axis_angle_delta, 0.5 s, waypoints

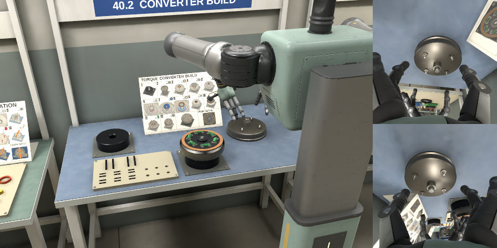R 578 -101 125, -3 32 -95, -100 0 3, 108, tips 0 -64 145, 23 102 129, 0 62 147, -23 98 133. L 576 63 125, -2 -31 -95, 100 4 -3, 107, tips 0 63 145, 23 -102 130, 0 -62 147, -23 -103 129. Base. Camera -803 591 827, 86 -19 -47, -22 -97 -2

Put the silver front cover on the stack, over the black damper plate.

right position: 1.9 -3.3 -3.9; rotation: 0.41 -0.12 0.90 3.6; gripper: 11.8; thumb: 0.0 -0.5 0.0; index: 0.0 0.0 0.0; middle: 0.0 0.5 0.0; ring: 0.0 0.4 -0.4
left position: 1.2 0.6 -4.2; rotation: -0.97 -0.06 0.23 2.0; gripper: 11.8; thumb: 0.0 0.6 0.0; index: 0.0 0.0 0.0; middle: 0.0 -0.5 -0.1; ring: 0.0 0.0 0.0
base: 0.0 0.0 0.0
